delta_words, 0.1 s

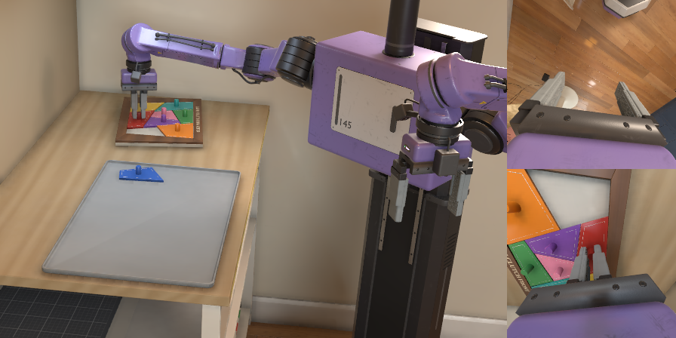R -276 848 2153, 0 100 -3, -97 -1 -22, 13. L 304 593 1156, 0 100 0, 96 0 29, 94. Camera 1685, 2 42 91, 100 -5 0

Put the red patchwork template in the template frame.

R down 3 tipaway 0 close 5 L right 0
